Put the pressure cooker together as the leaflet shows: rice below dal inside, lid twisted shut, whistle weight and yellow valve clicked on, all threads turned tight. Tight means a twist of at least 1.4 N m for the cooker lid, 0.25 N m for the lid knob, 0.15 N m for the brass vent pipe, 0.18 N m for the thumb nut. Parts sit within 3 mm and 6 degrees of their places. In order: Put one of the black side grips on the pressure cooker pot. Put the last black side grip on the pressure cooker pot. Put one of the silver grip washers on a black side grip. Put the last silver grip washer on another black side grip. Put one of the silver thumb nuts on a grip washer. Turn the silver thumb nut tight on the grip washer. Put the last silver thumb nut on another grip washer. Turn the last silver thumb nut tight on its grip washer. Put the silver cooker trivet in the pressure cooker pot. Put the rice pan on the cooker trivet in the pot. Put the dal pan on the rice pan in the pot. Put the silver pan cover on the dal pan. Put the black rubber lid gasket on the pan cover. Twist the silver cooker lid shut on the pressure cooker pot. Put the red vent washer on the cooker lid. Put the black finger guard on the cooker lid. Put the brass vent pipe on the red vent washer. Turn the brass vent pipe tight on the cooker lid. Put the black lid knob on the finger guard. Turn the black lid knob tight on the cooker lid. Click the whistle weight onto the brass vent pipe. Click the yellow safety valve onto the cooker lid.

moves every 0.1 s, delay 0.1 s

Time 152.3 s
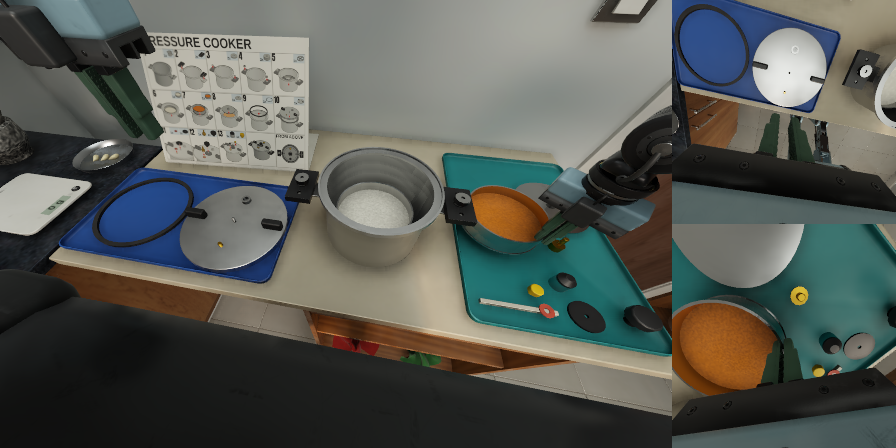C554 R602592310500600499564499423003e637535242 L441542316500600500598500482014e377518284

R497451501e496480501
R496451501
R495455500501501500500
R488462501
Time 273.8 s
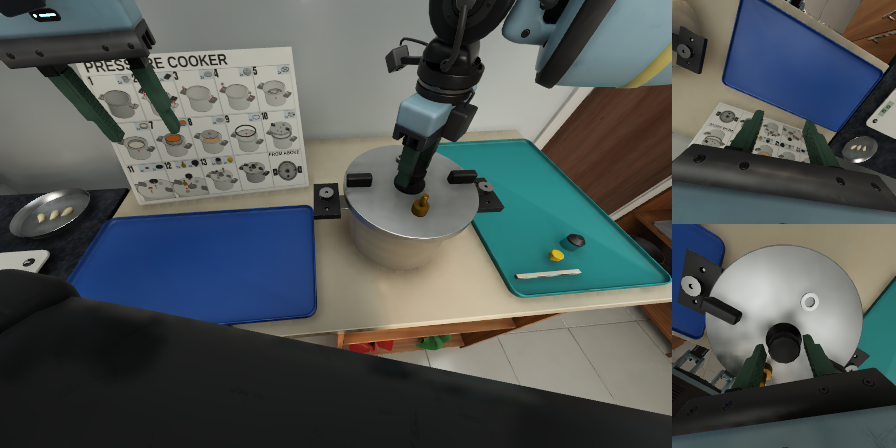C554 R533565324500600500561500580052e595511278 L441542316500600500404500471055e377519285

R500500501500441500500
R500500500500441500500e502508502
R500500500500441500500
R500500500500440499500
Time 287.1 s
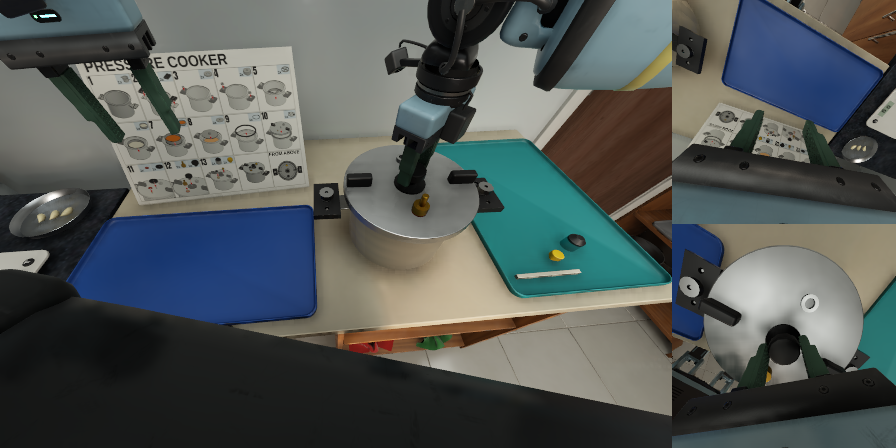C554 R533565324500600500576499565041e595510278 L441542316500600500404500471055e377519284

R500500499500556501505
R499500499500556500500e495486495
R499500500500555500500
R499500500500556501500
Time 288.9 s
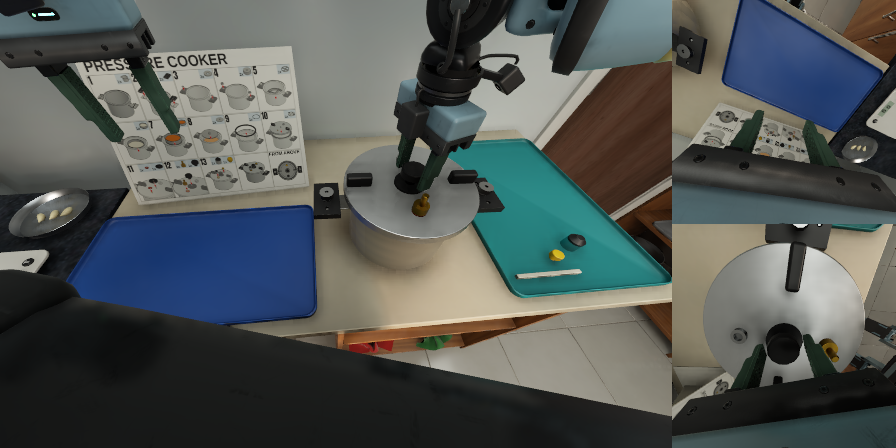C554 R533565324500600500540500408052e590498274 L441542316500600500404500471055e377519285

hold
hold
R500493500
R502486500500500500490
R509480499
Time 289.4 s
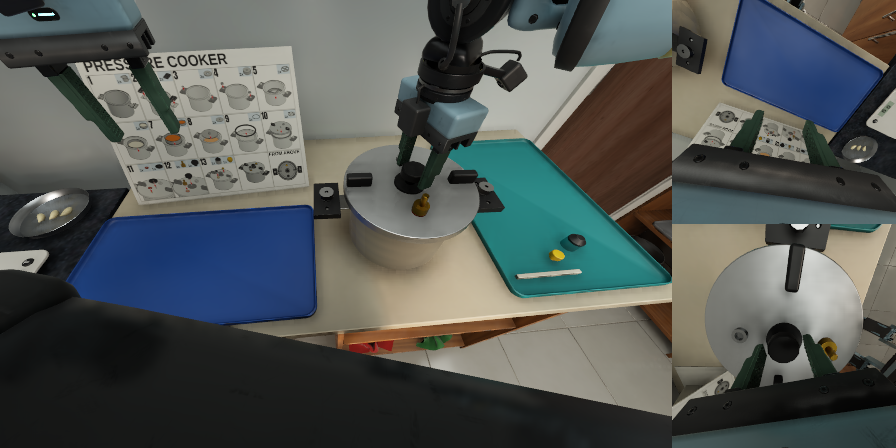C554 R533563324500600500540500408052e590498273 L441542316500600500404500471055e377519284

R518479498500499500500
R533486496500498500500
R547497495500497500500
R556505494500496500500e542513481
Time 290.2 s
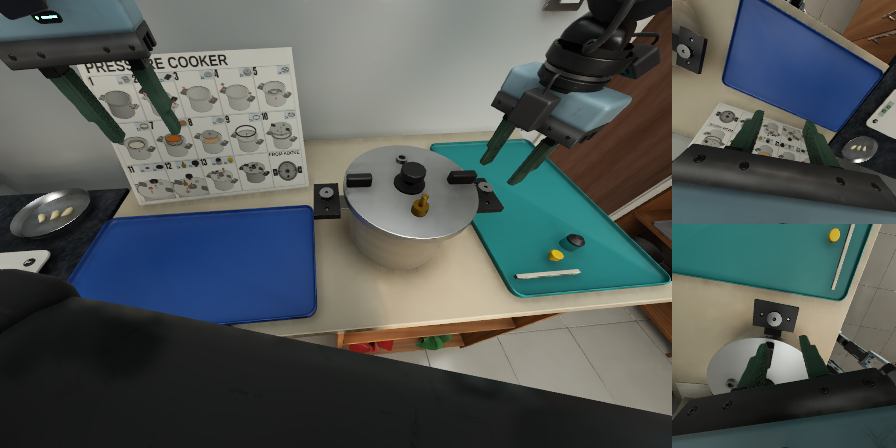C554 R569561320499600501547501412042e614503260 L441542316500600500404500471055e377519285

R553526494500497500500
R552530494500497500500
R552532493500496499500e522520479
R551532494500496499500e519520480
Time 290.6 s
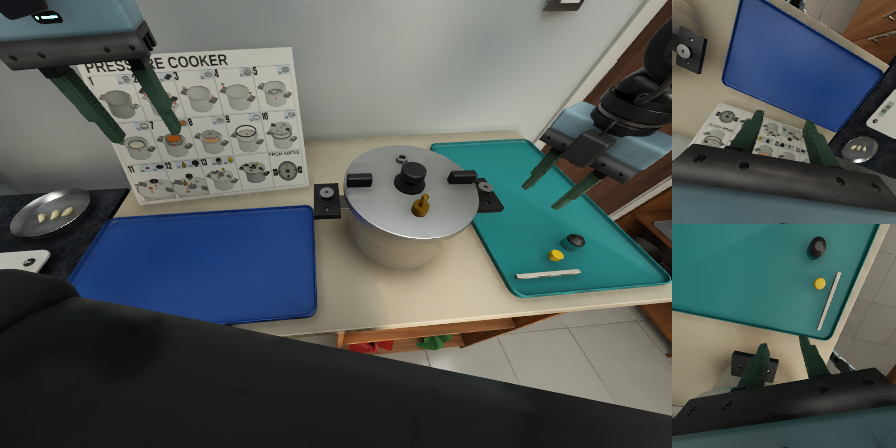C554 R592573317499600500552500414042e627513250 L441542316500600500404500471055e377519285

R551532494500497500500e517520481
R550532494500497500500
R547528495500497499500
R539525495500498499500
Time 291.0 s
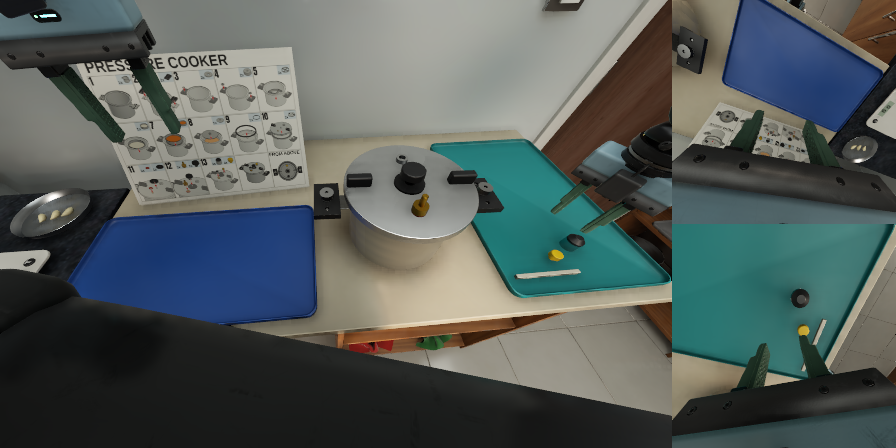C554 R613587315499600500556500417042e634521242 L441542316500600500404500471055e377519285

R529518497500498499500e507516491
R517510498e505513494
R509506499e502506498
R505502500
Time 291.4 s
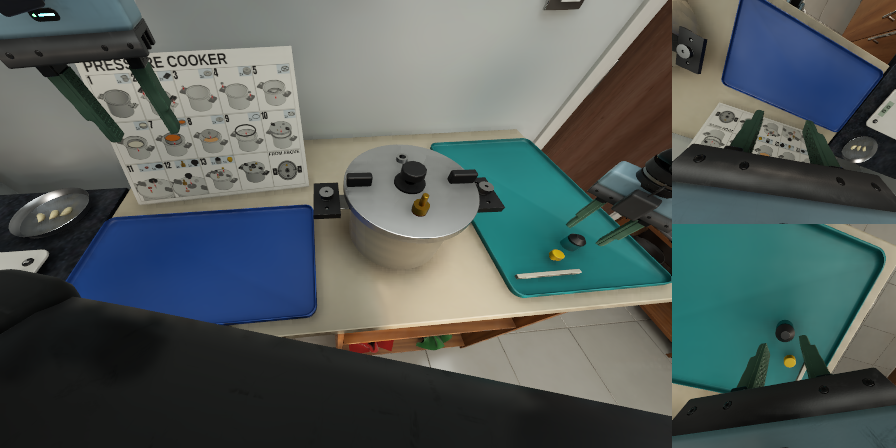C554 R624593313500600500558500418042e637528238 L441542316500600500404500471055e377519285

R502502500500500500500
hold
R500500500
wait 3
R500506500
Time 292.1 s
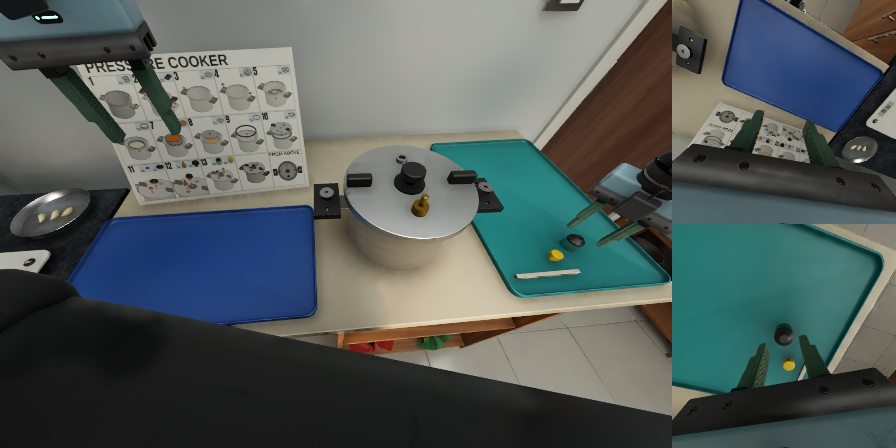C554 R625594313500600500558500418042e638528238 L441542316500600500404500471055e377519285

R501512500
R501518501
R501520501
R501517500
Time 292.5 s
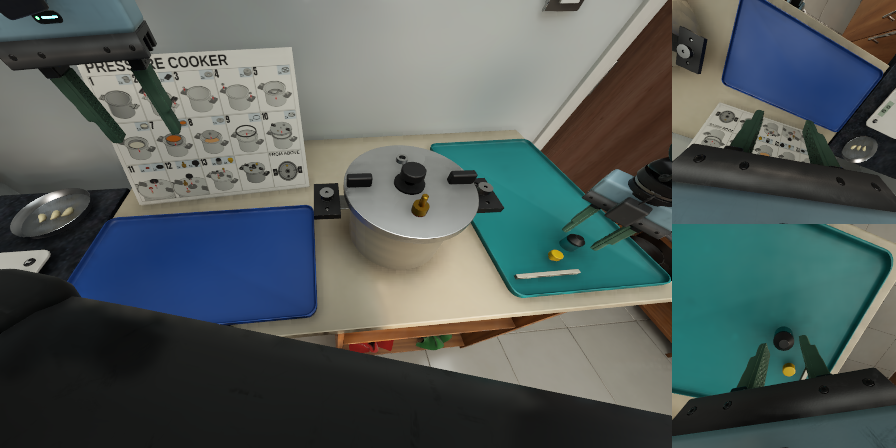C554 R626599313500600500558500418042e638530239 L441542316500600500404500471055e377519285

R500510500
R500505500
R500503500
hold
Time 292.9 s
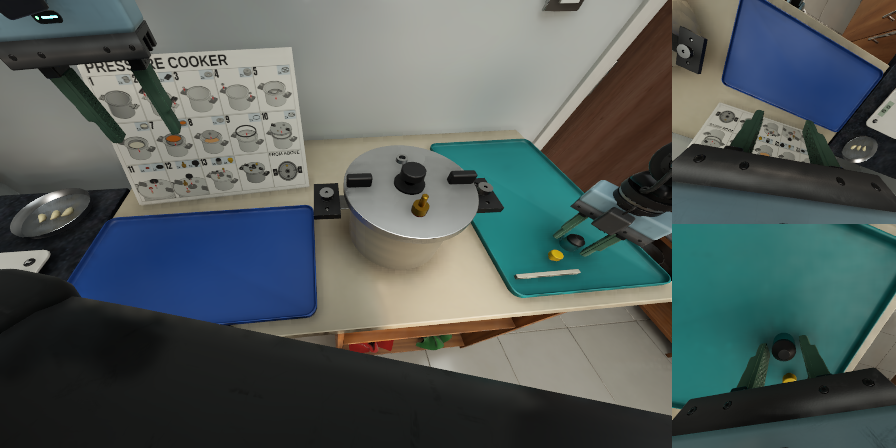C554 R626604313500600500558500418042e638532239 L441542316500600500404500471055e377519285

hold
hold
R500500500500500500460
R500500500500500500460
R500500500500500500460
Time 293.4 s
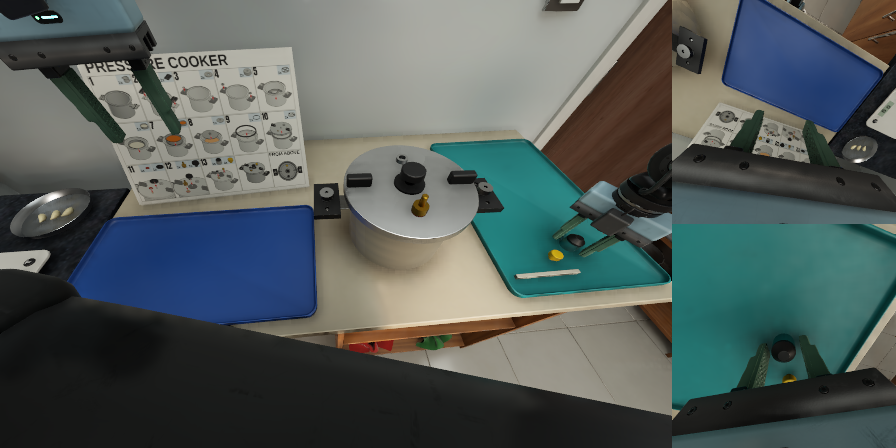C554 R626604313500600500558500418040e638532239 L441542316500600500404500471055e377519285

hold
hold
hold
R498492500
R495484500500499500500
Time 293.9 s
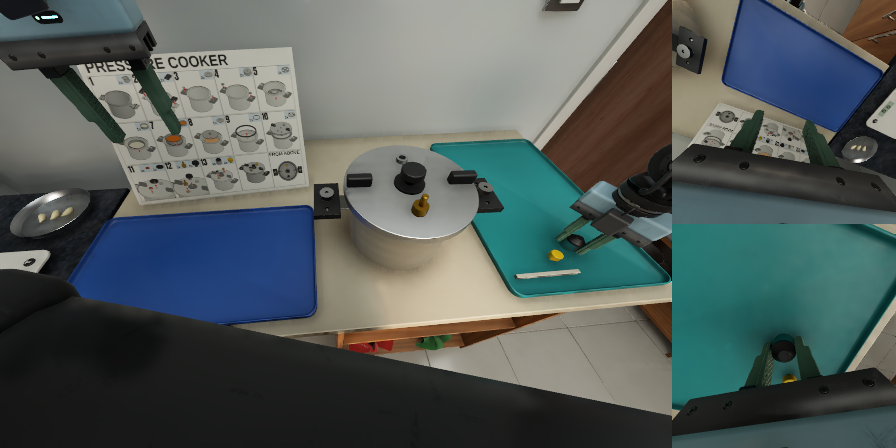C554 R626604313500600500558500418029e638532239 L441542316500600500404500471055e377519285

R482474499500498500500
R467467497500497500500
R455464496500495500500e495483504
R448466495500494501500e492479508
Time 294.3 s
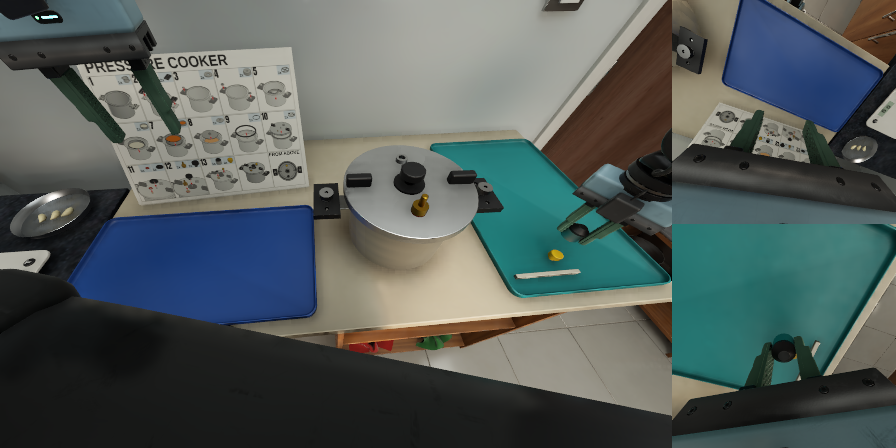C554 R616592313501600500561500421029e637529239 L441542316500600500404500471055e377519285

R445467495500494501500
R445468495500494500500
R445468495499494500500
R444468495499494500500
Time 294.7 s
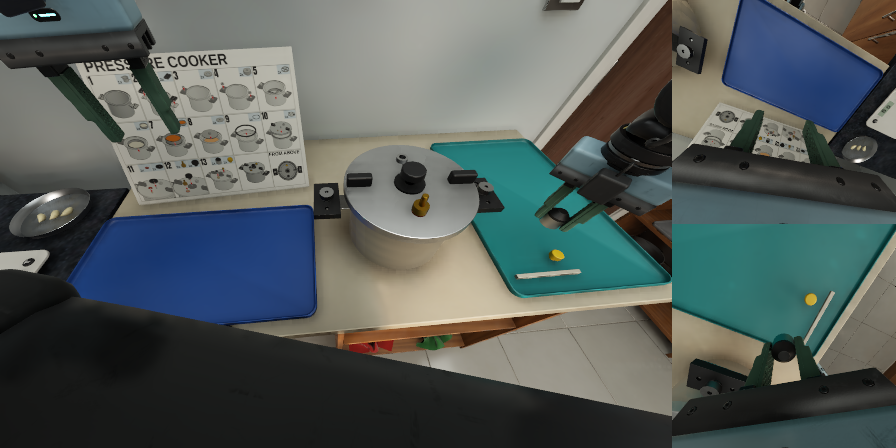C554 R592578310501600500568500426029e633520243 L441542316500600500404500471055e377519285

R444469495500495501500e479476520
R443470495500494501500e475474521
R442472495500494501500e471476523
R441477495500494500500e468478524
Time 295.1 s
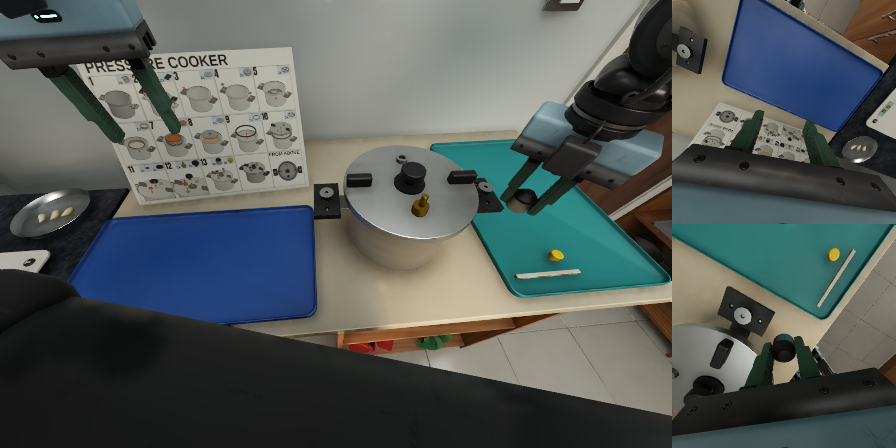C554 R568565308500600500574500433029e624510252 L441542316500600500404500471055e377519285

R440478495500493500500e465479524
R442479495500493501500e463480522
R449483495500495501500
R459488496500496500500
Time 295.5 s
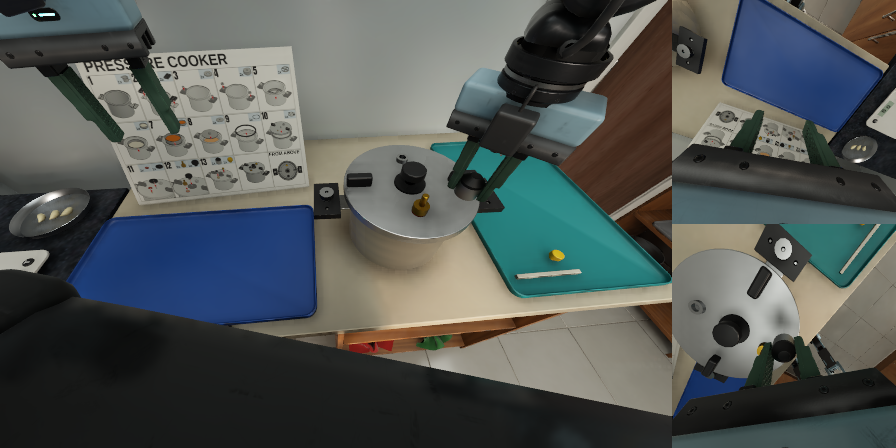C554 R543555306500600500580500440029e609500262 L441542316500600500404500471055e377519285

R472493498500497500500
R484496499500498501500
R493498499
R497499500
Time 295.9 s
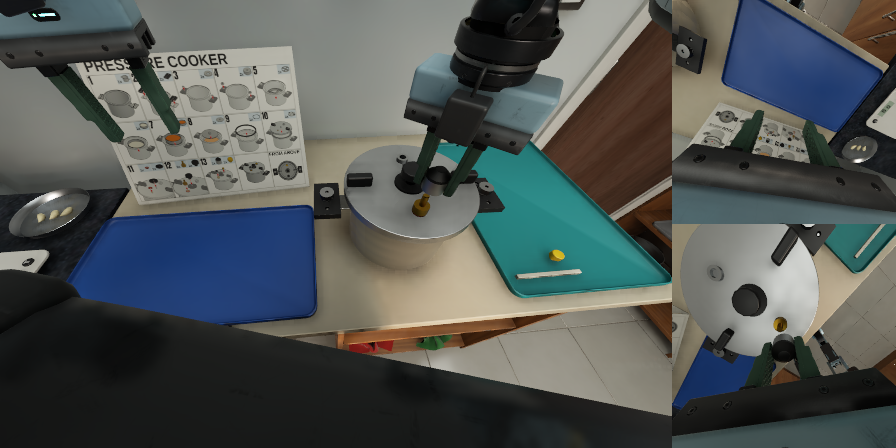C554 R533553305500600500582500443029e600497267 L441542316500600500404500471055e377519285

hold
R499500500
hold
hold
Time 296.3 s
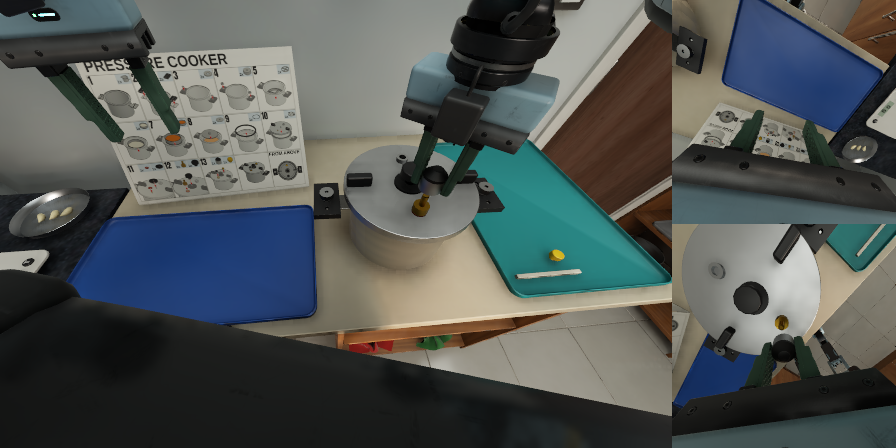C554 R532552305500600500582500443029e599497267 L441542316500600500404500471055e377519285

hold
R502505504
R504511507
R504514507
R503513505
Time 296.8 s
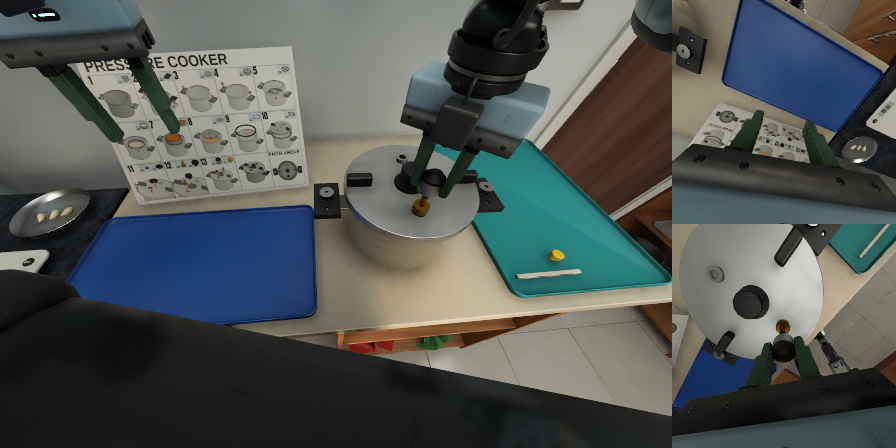C554 R533556307500600500582500443029e600498268 L441542316500600500404500471055e377519285

R502511503
R500508501
R500505500
hold
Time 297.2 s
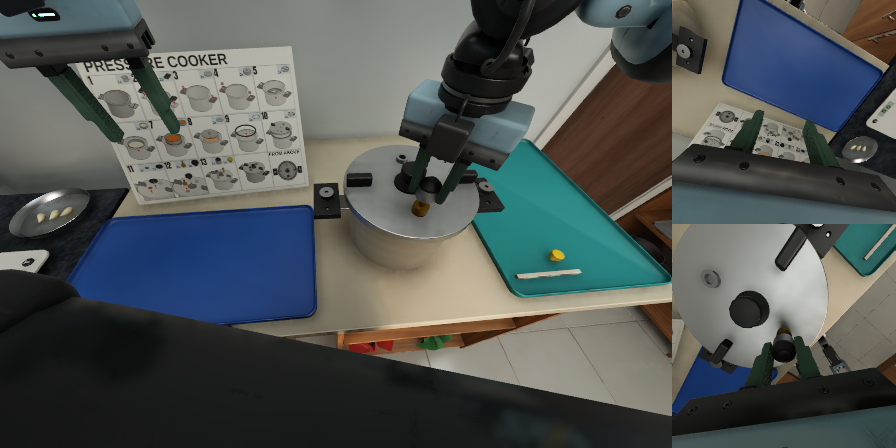C554 R533560308500600500582500443029e600500269 L441542316500600500404500471055e377519285

hold
hold
R499505499
R499509499
R499511499
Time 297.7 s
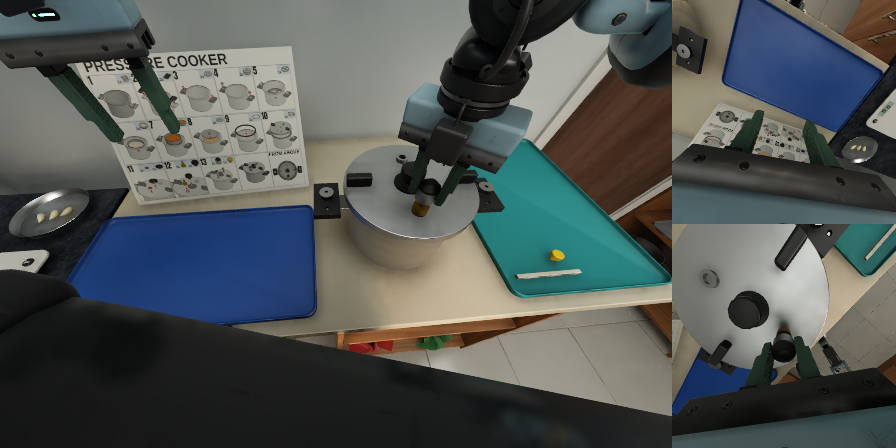C554 R534561308500600501582500443029e600501269 L441542316500600500404500471055e377519285

R499511499
R499511499
R499512499
R499516499
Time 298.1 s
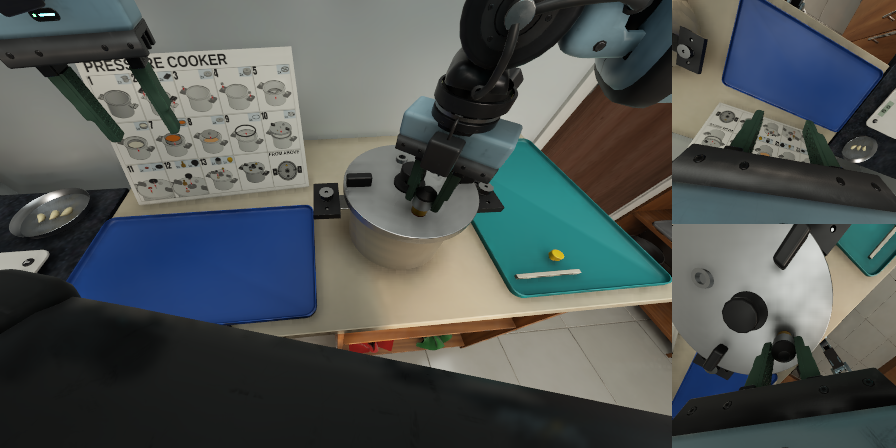C554 R534564308500600501582501443029e600502270 L441542316500600500404500471055e377519285

R499519499
hold
hold
R499509499
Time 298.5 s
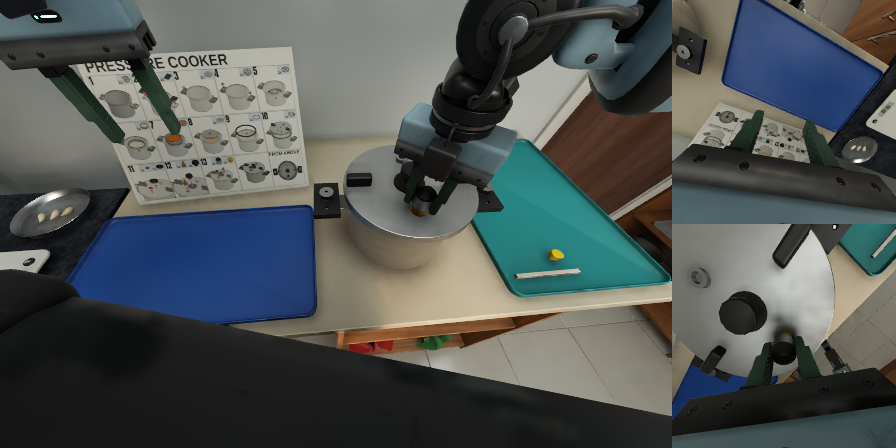C554 R534566308500600501582501443029e601503271 L441542316500600500404500471055e377519285

R499506499
R499503499
R499500499e499497499
hold
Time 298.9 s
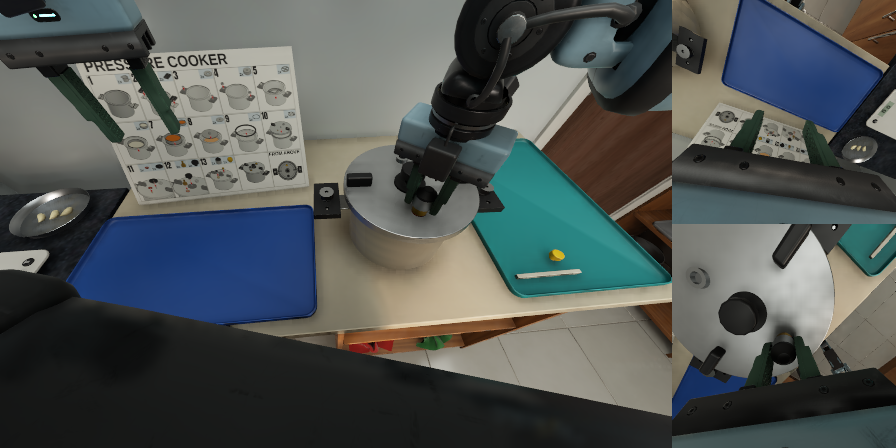C554 R534566308501600501582500443029e600503271 L441542316500600500404500471055e377519285

hold
hold
hold
R499499499499500501509
hold
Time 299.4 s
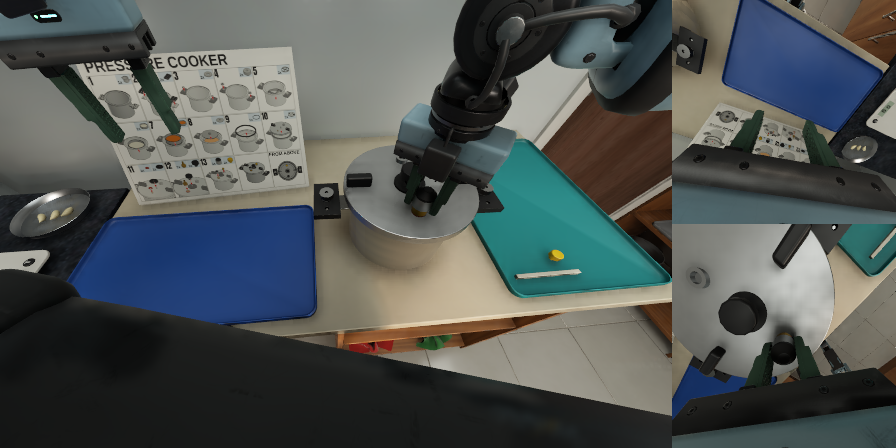C554 R534566308501600501582500443029e600502270 L441542316500600500404500471055e377519285

R499497499
R499494500500500500509
R500491500
R500491500500500500509
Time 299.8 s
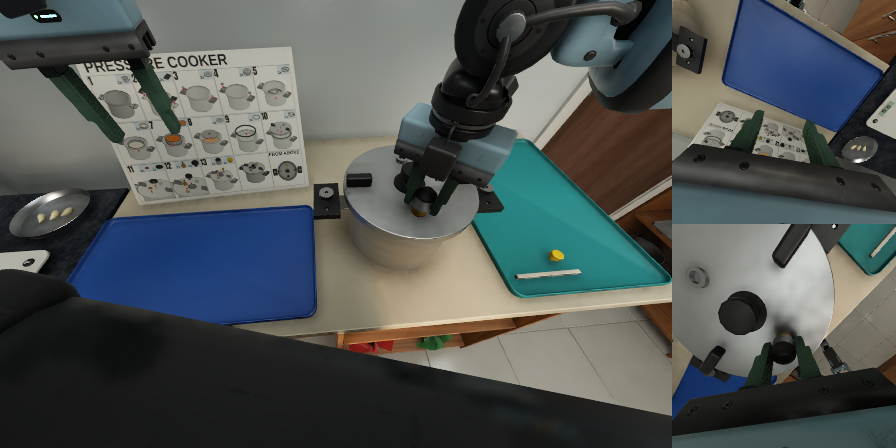C554 R533566308500600500582499443030e600502270 L441542316500600500404500471055e377519284

R500492500
hold
hold
hold
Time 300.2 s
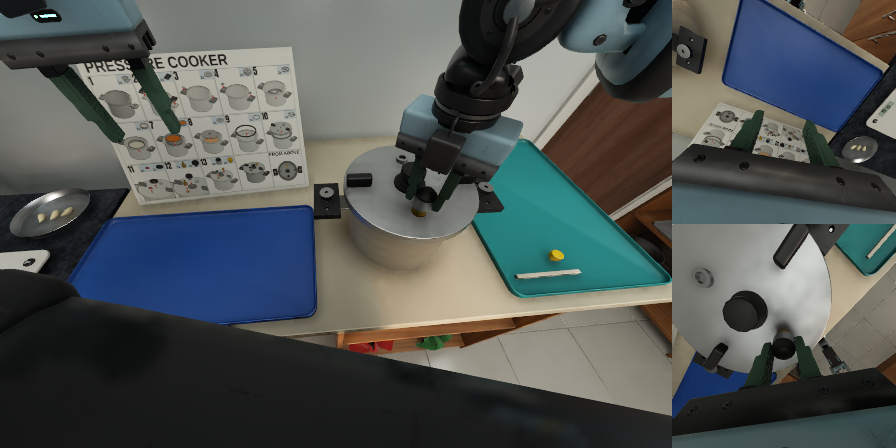C554 R534563308500600500582499443030e600501270 L441542316500600500404500471055e377519285

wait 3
R500499500500500500510
R500499500500500500509
hold
hold
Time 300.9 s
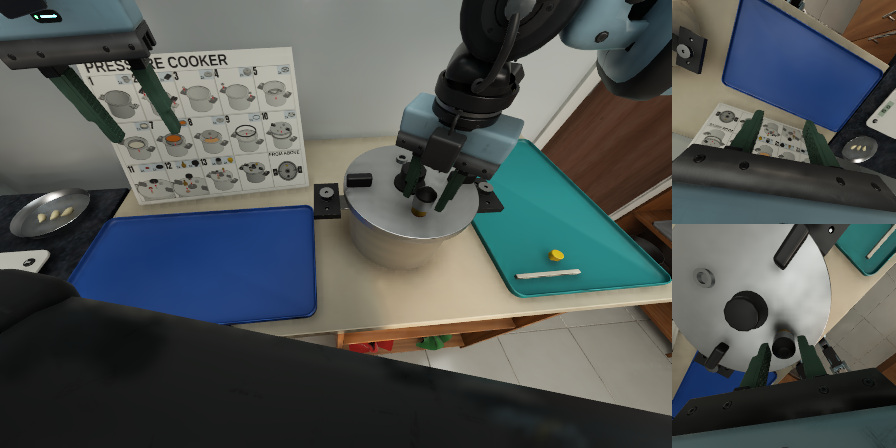C554 R533563308500600500582500443040e600501270 L441542316500600500404500471055e377519285

hold
hold
R500493500
R501485500500500500494
R505477500
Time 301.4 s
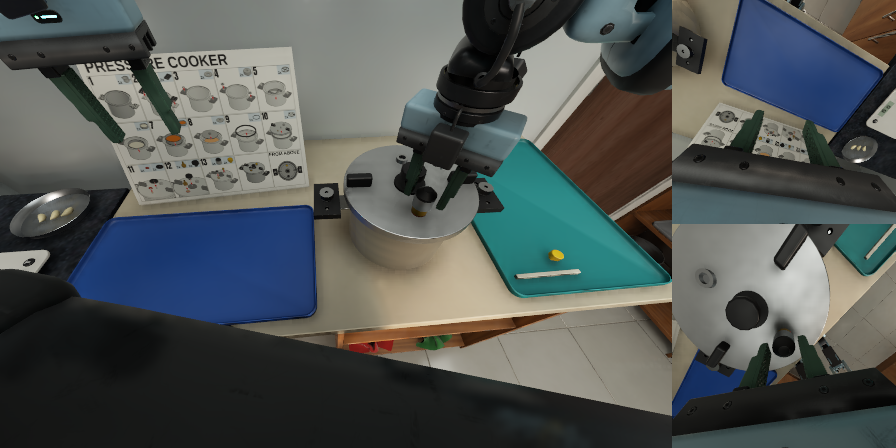C554 R533561308500600500582500443033e600501270 L441542316500600500404500471055e377519285

R513476500
R528485499
R543498499
R553512499
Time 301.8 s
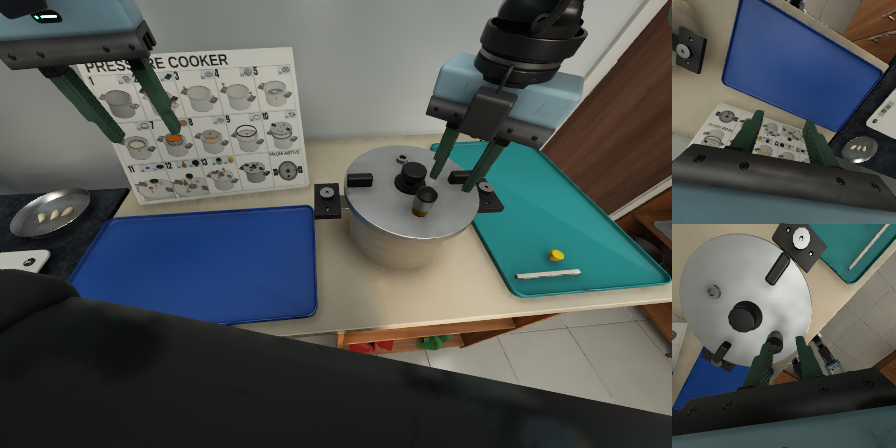C554 R542553308500600500582500443033e604499266 L441542316500600500404500471055e377519285

R557521498e538518475
R556527498
R555529498
R554531499
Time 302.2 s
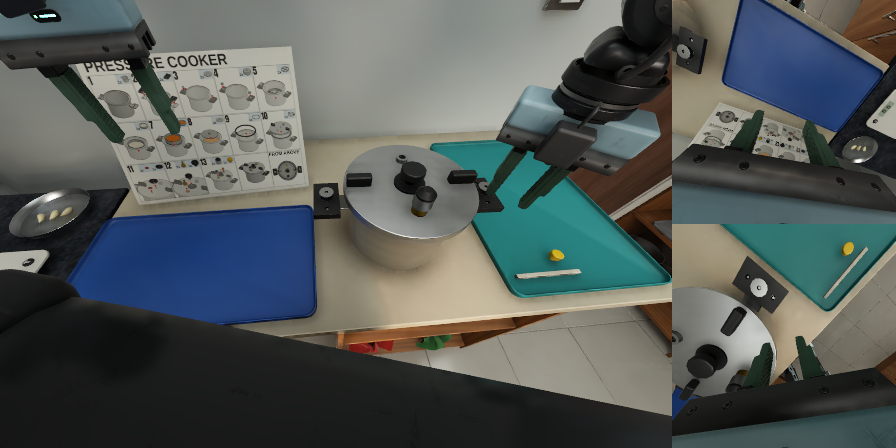C554 R566562307500600500582500443033e620507256 L441542316500600500404500471055e377519285

R554532499
R553533499e523524475
R552533499e520521474
R552532499501500499500e517520475
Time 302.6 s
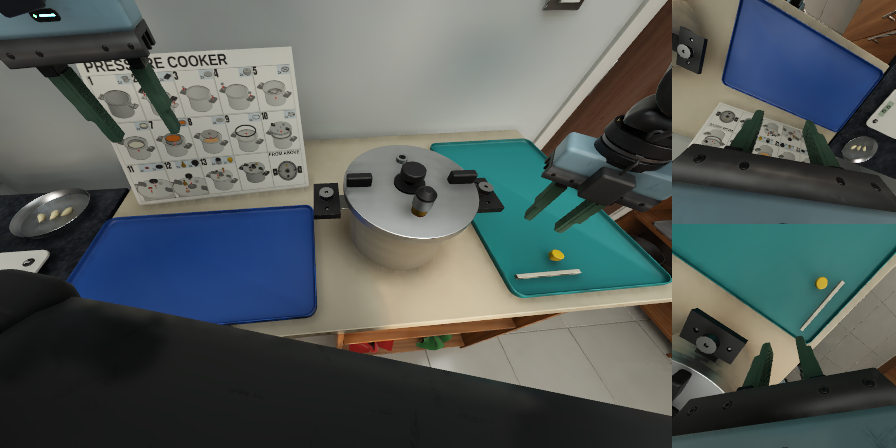C554 R589577306500600499582500443033e632518245 L441542316500600500404500471055e377519285

R550531499
R542527499
R531520499
R519512500
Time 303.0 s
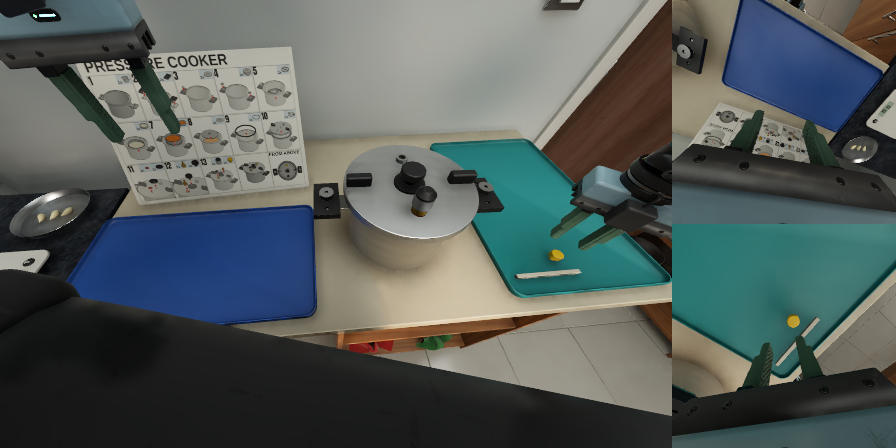C554 R608589306500600500582500443033e638527236 L441542316500600500404500471055e377519285

R510507500
R506503500
R503501500
hold
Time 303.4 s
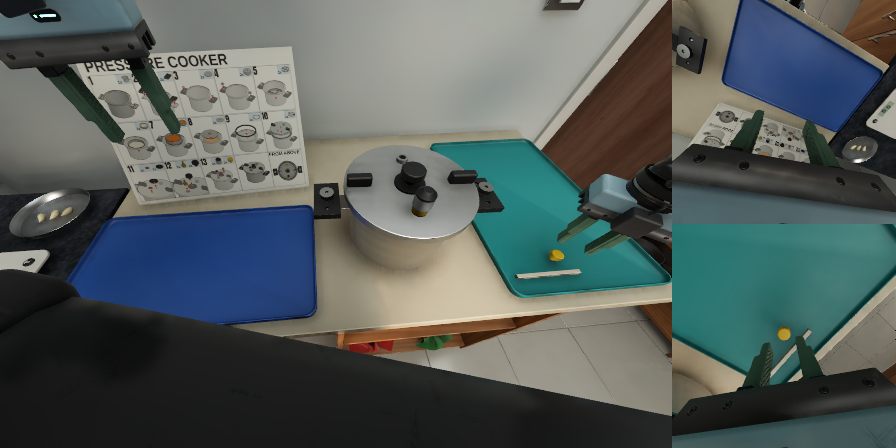C554 R613592306500600500582500443033e639529234 L441542316500600500404500471055e377519285

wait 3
R500500500
hold
hold
R500506500
R500513500
R500519500
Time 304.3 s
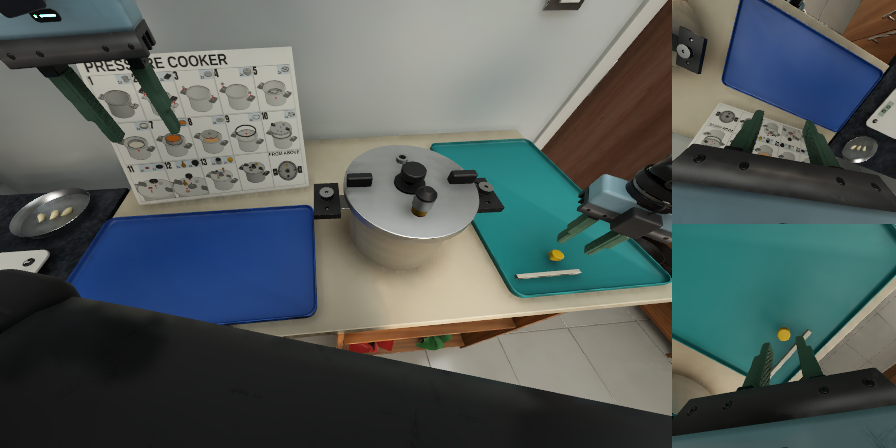C554 R613593306500600500582500443033e639529234 L441542316500600500404500471055e377519285

R499522500500499500500
R500518500
R500511500
R500505500
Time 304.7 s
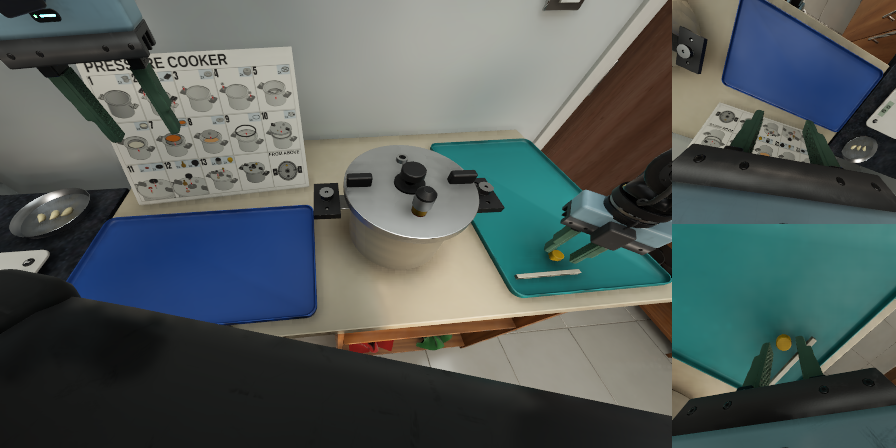C554 R613601306501600500583500444033e639532235 L441542316500600500404500471055e377519285

R500503500
Re500498501
hold
hold
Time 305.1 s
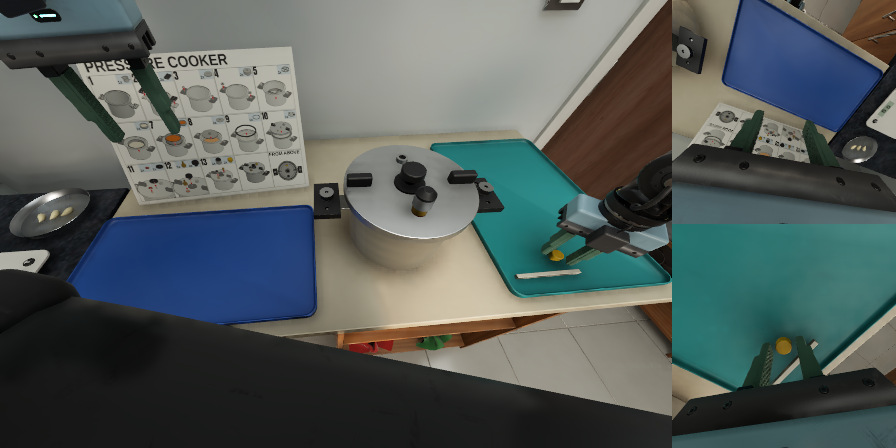C554 R613603306500600500582500443033e639532235 L441542316500600500404500471055e377519285

hold
R500500500500500500467
hold
hold
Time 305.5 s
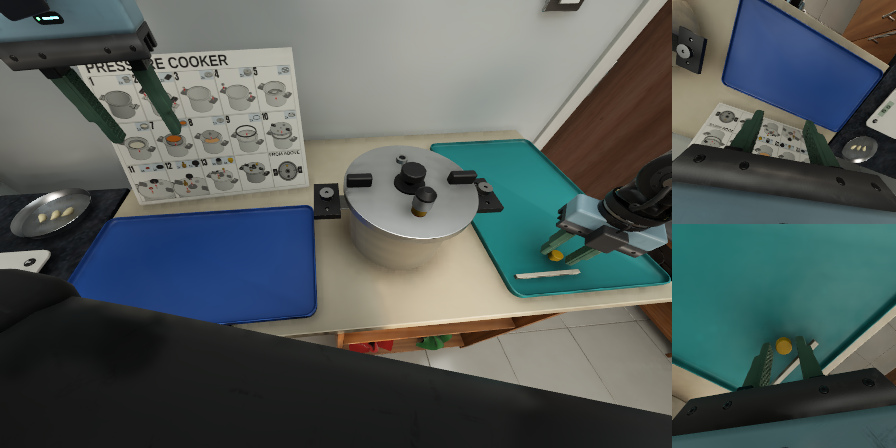C554 R613603306501600500582500443027e639532235 L441542316500600500404500471055e377519285

hold
hold
hold
R500493500
R498485501
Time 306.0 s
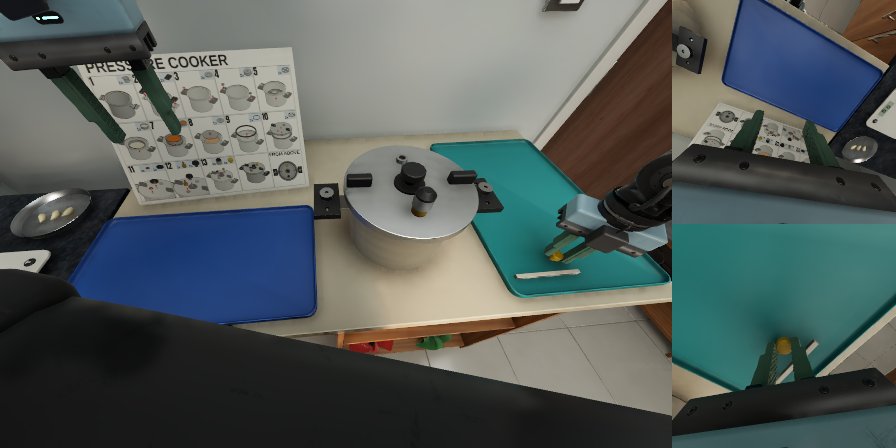C554 R613603306501600500582500443019e639532235 L441542316500600500404500471055e377519285

R490473504
R480464507
R468459512e489478518
R459460515e484474525
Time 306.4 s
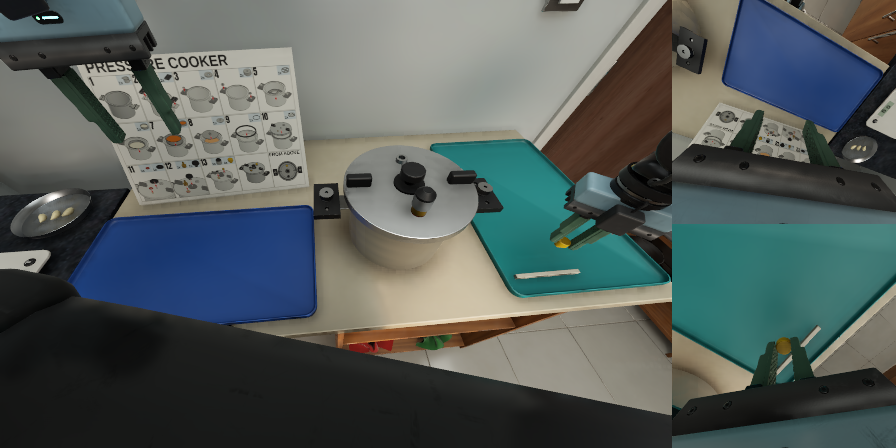C554 R607590308500600500583500444019e638529237 L441542316500600500404500471055e377519285

R455461517
R454461517
R455462517
R455463517
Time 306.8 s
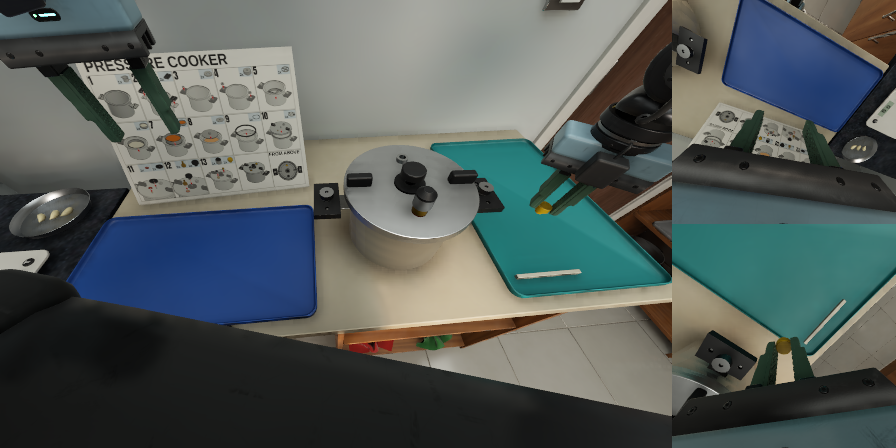C554 R588573315501600500583499444019e630518248 L441542316500600500404500471055e377519285

R453465517e468475528
R451468518
R448476519
R445484520
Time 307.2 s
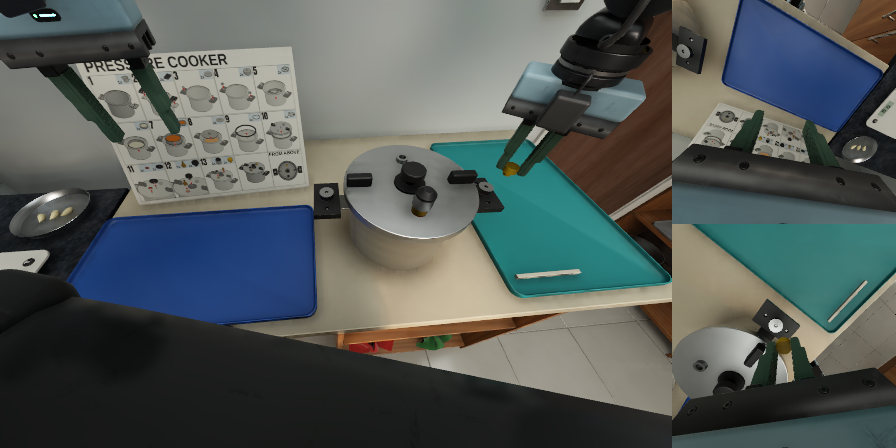C554 R567558323501600500583500444019e617508260 L441542316500600500404500471055e377519285

R443490521
R444494521500501501500
R450497518e457495522
R458500515
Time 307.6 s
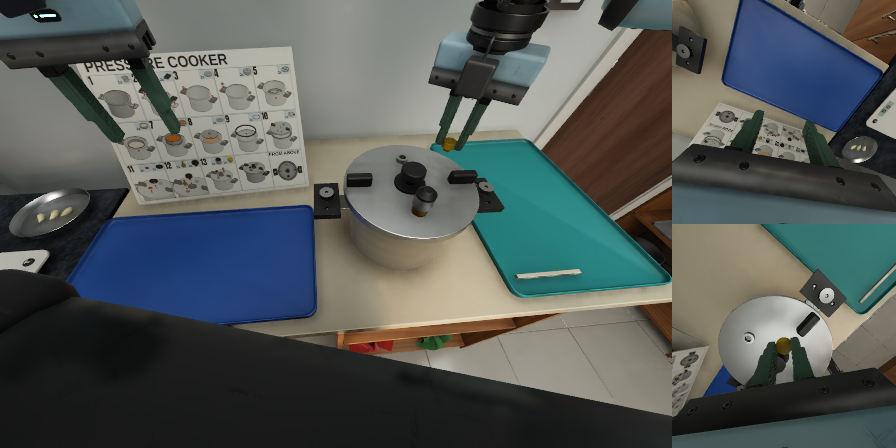C554 R543554331500600499582499443019e598505273 L441542316500600500404500471055e377519285

R469505512
R478511508
R487510505
R493507503
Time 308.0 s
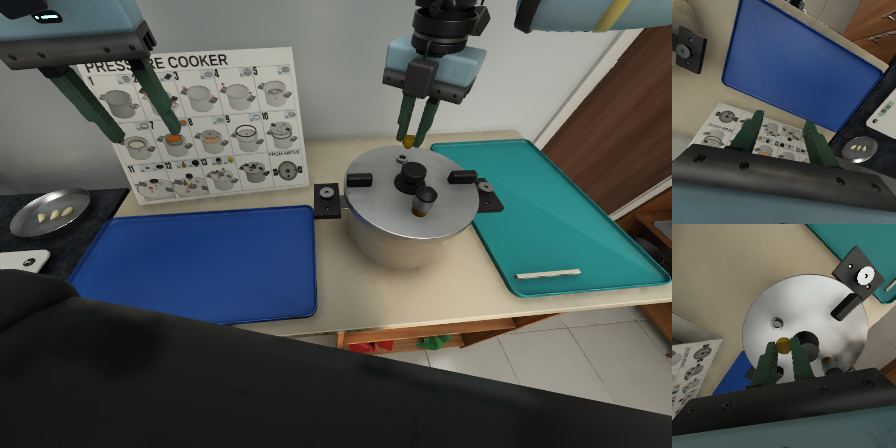C554 R531557336500600500582500443019e585505280 L441542316500600500404500471055e377519285

R496504502
hold
hold
hold
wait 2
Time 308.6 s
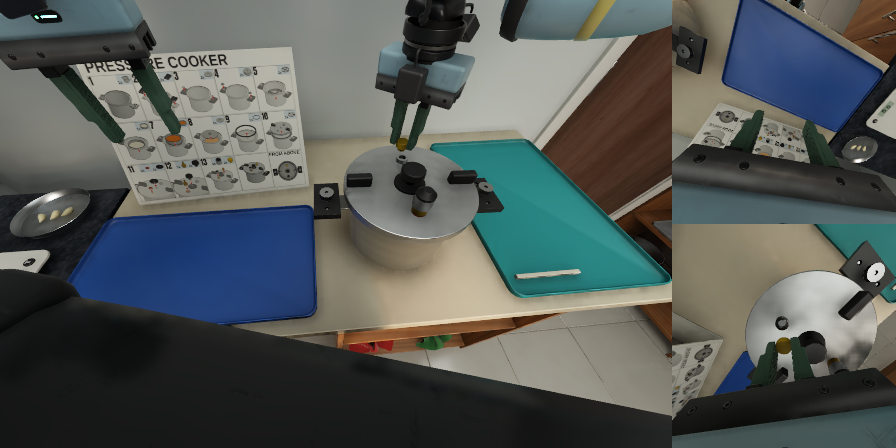C554 R530558336500600500582500443019e583506281 L441542316500600500404500471055e377519285

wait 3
R503505504
R505510507
R506513508
R505513507
R503512504
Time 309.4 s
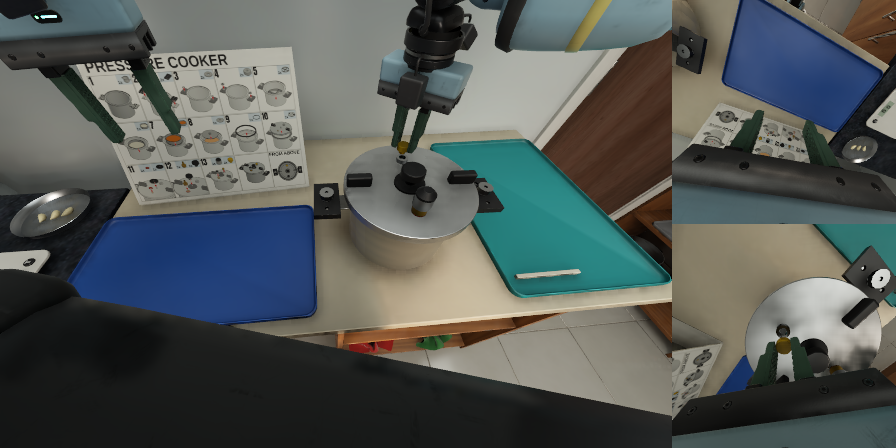C554 R531562339500600500582500443019e583508282 L441542316500600500404500471055e377519285

R501509502
R501505500
R500504500
hold
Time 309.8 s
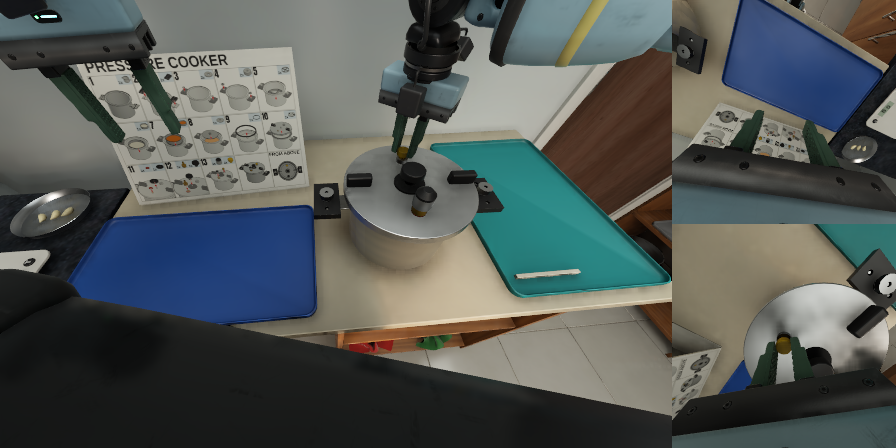C554 R532565340500600500582500443019e584510283 L441542316500600500404500471055e377519285

hold
R500501500
R501499500
R501498500
R501498501
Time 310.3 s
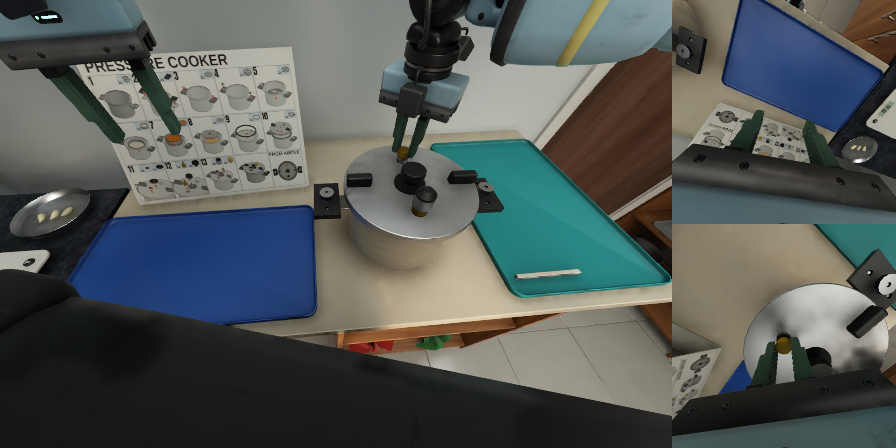C554 R532565340500600500582500443019e584510282 L441542316500600500404500471055e377519285

R500501501
R500504500
R500504500
R500503500
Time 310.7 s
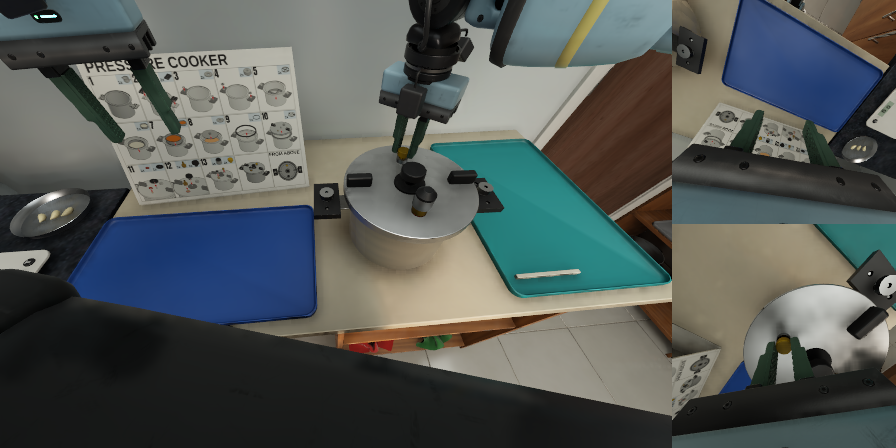C554 R532566340500600500582500443019e584510283 L441542316500600500404500471055e377519285

hold
hold
hold
R500503500
R500507500
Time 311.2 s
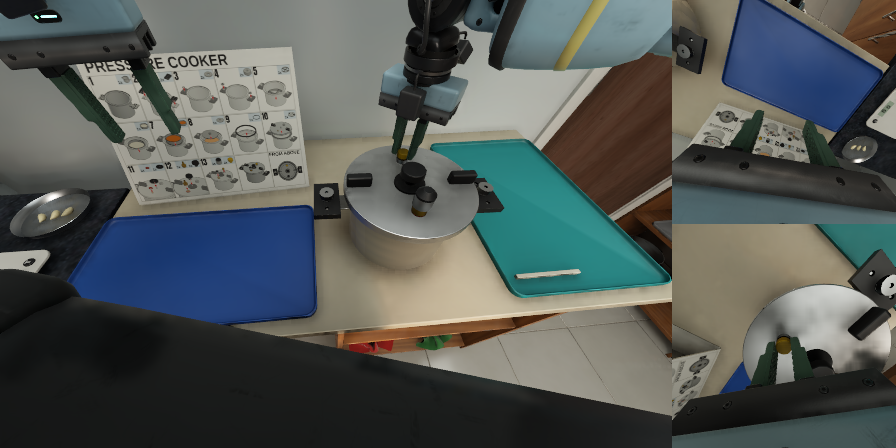C554 R532566340500600500582500443019e584511283 L441542316500600500404500471055e377519285

R500510500
R500513500
R500516500
R500518499499499500500
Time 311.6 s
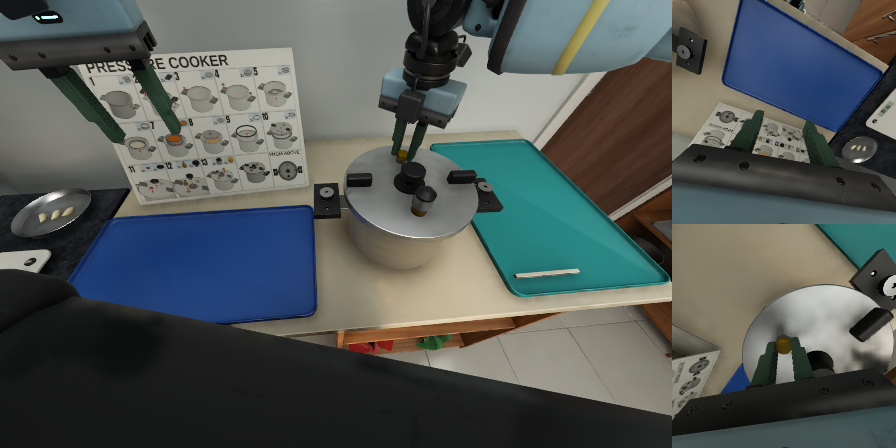C554 R532567341500600501582501443019e584511283 L441542316500600500404500471055e377519285

R500519499
hold
R500516500
R500513500
R500510500
